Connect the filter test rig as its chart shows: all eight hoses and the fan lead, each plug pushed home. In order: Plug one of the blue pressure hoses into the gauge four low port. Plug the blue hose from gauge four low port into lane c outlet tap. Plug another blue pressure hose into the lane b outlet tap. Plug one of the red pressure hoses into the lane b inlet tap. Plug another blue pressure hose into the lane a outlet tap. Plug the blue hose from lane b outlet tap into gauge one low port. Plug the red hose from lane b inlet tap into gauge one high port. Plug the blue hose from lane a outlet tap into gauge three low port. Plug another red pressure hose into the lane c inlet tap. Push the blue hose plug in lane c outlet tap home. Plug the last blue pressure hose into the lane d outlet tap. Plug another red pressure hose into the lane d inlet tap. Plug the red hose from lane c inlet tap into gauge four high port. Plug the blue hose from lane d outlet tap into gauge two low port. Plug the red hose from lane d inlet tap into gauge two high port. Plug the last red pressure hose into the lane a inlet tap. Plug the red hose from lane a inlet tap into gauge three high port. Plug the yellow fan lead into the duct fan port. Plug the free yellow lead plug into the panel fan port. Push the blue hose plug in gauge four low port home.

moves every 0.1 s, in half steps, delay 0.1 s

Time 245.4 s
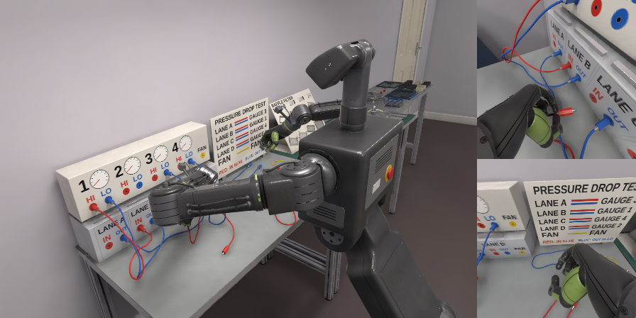C525 R518634560453582466453509588004t517533607i518561608m506543574r490540566l478539559e628592563 L433671497486584552567469568000t517462606i520446608m507455562r490457556l478458551e449606419

L475528523501496501500
L487512509
L496502501t502490495i501511494
L499498499t502493497i500507496
L499498499500500500500t502495498i501506497
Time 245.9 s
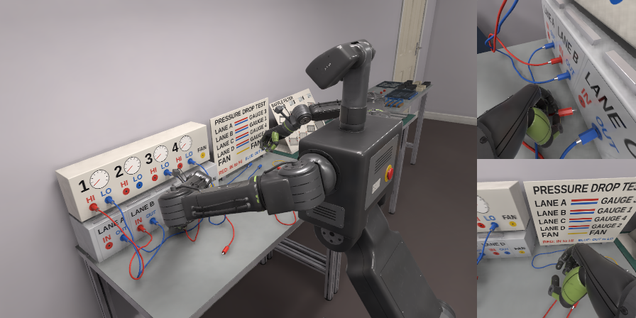C525 R518634560453582466453509588004t517533607i518561608m506543574r490540566l478539559e628592563 L429677502484584552564469570000t516462606i519446608m507455562r490457556l478458551e451609423

L501498499
Lt502494497
hold
L500498497
hold
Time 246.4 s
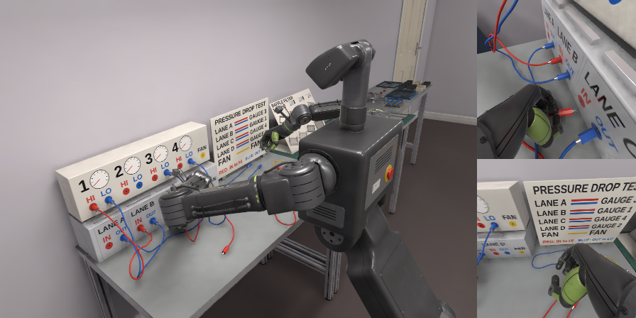C525 R518634560453582466453509588004t517533607i518561608m506543574r490540566l478539559e628592563 L429677502484584552564469571000t517463606i520446609m507455562r490457556l478458551e451609423

L493494496
L489490494
L488488492
L488490492
L489492497
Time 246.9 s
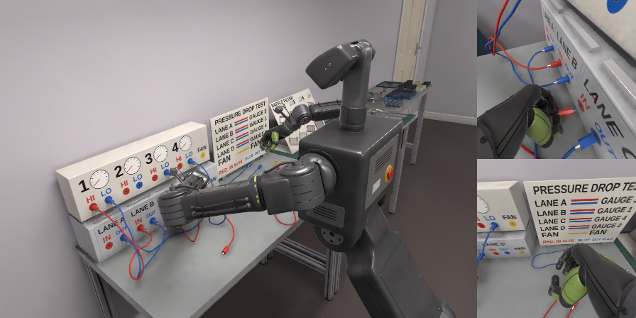C525 R518634560453582466453509588004t517533607i518561608m506543574r490540566l478539559e628592563 L426676501484584552564469571000t517463606i520446609m507455562r490457556l478458551e450609422

L490496504
L493498507
L494498505
L497494506
L503488506
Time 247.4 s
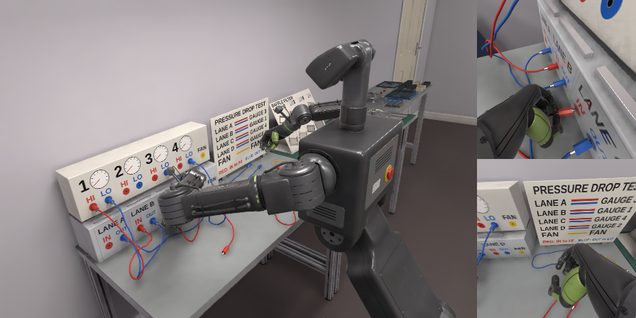C525 R518634560453582466453509588004t517533607i518561608m506543574r490540566l478539559e628592563 L424675502484584551564469571000t517463606i520446609m507455562r490457556l478458551e451609423

L505486509t502493496i500508495
L504486510t501491495i500509494
L503488509t502490495i501511493
Lt502489495
Lt502488494i503513492
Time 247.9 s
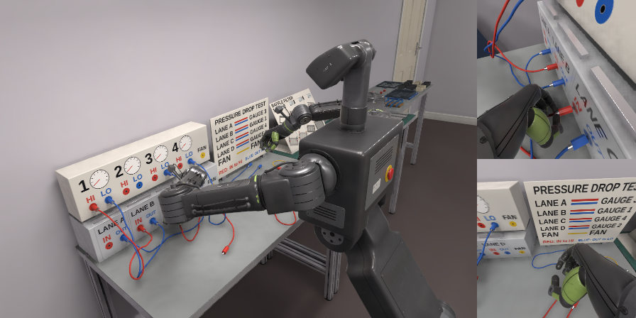C525 R518634560453582466453509588004t517533607i518561608m506543574r490540566l478539559e628592563 L425674503484584551563469571000t518462606i520445609m507455562r490457556l478458551e451608424

Lt502488493i502514491
hold
hold
L498494507
L497492511
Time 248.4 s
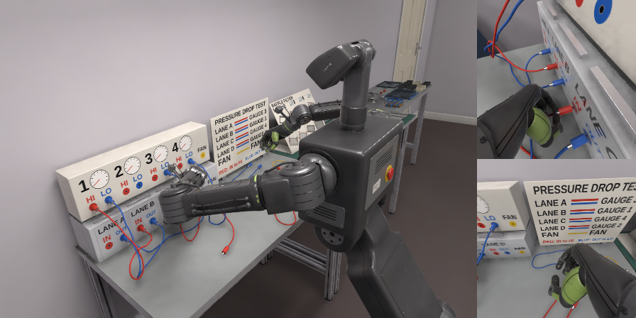C525 R518634560453582466453509588004t517533607i518561608m506543574r490540566l478539559e628592563 L425674504484584551563469571000t517461606i519445609m507455562r490457556l478458551e451608424

L492490515
L488490517
L487490518
L485488519
L488492517
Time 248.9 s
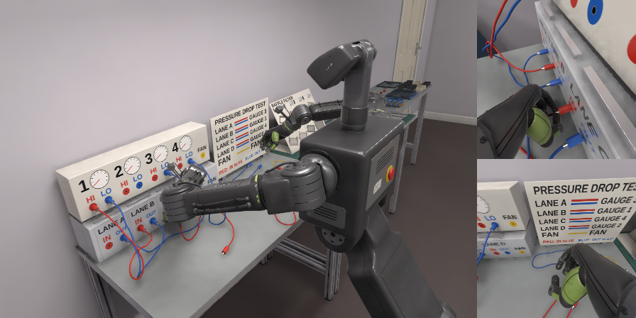C525 R518634559453582467453509588004t517533607i518561608m506543574r490540566l478539559e628592563 L424674505484585551563469571000t518461605i519445609m507455562r490457556l478458551e452608427

L485490516
hold
hold
L491492511
L497492503
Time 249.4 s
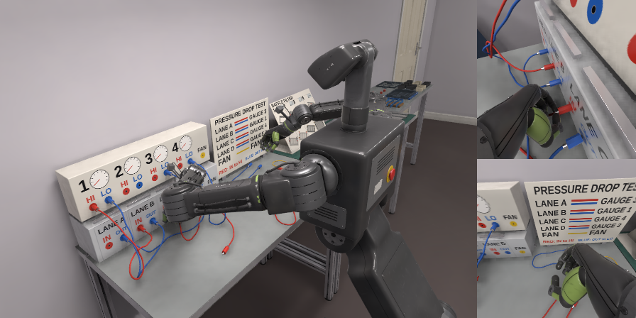C525 R518634559453582467453509588004t517533607i518561608m506543574r490540566l478539559e628592563 L424673505484585551563469571000t518461605i518445609m507455562r490457556l478458551e452608427

L501494499e497494494
L503496494e497494494
L506496495e499498499
L504496496e499498499
Lt501490495i503513492
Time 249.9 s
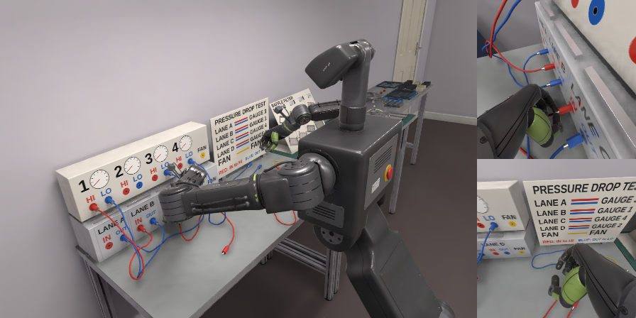C525 R518634560453582466453509588004t517533607i518561608m506543574r490540566l478539559e628592563 L424673505484584552564469571000t518461605i519445609m507455562r490457556l478458551e451607425

Lt501489494i503514491
hold
hold
L500498497
hold
hold
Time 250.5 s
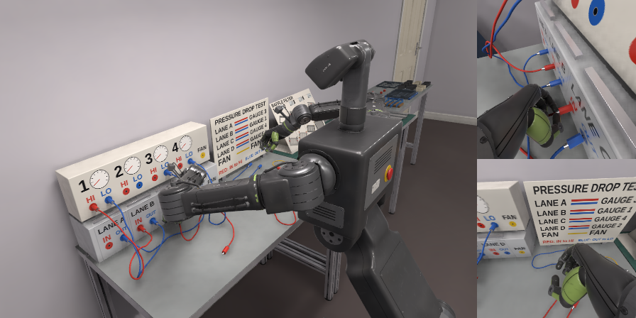C525 R518634560453582466453509588004t517533607i518561608m506543574r490540566l478539559e628592563 L424673505484584552564469571000t518461605i519445609m507455562r490457556l478458551e451607425

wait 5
Lm500500501
Lt501494497i502508495m500500504r500501502l500501501
Lt500503502i500498498m500501508r500502506l501502506
Lt500509502i499492499m500500508r500503507l501502505
Lt499510503i498491499m500500506r500501507l500501504
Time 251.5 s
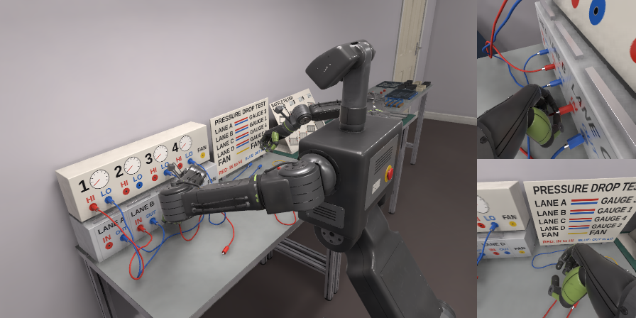C525 R518634560453582466453509588004t517533607i518561608m506543574r490540566l478539559e628592563 L424673505484584552564469571000t518464607i519442608m507456569r490460561l479461555e451607425

Lt499507501i498492500m500500505l500500502
Lt499502499i499497500r500500503l500500502
Lr500500503
L500496497t500500499i500501500l500500502
L506482495499500501500
L514468495496500504500
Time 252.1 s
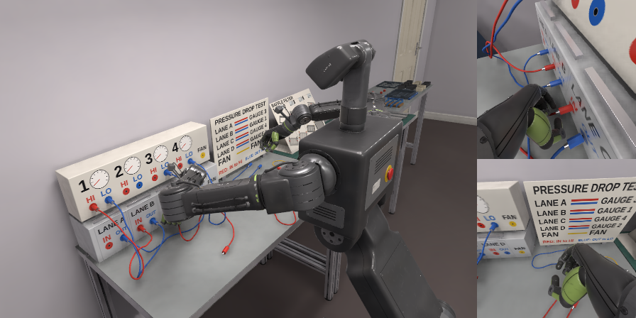C525 R518634560453582466453509588004t517533607i518561608m506543574r490540566l478539559e628592563 L424673505484584551564469571010t517470606i517435608m507456574r490460567l478461559e451607425

L524466505491500511500
L533474518487500515500r500500499l501500500
L537486531484500515500t501496499i501504499m500500499r500500498
L536496535484500515500t500498500i500501500m499500500r500500499
L529508531488500511500t501495498i501505498m500500499r500500498l500500499
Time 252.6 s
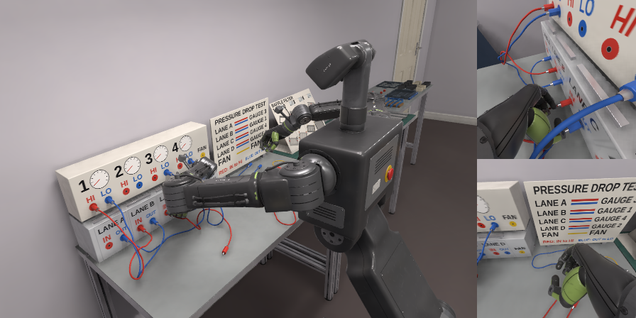C525 R518634560453582466453509588004t517533607i518561608m506543574r490540566l478539559e628592563 L431667509475587542566484573007t518469606i518437607m507456574r490460566l479461559e454605437

L518518519494500508500t500501500i500501500m500500501r500499500l500500501e520506539
L505522509t500497498i500505498m500500499r500500499l500500499
L497520503499500501500t500502501i500499501m500500501r500500501l500500501
L496516498t500501501i500498501
L500510500
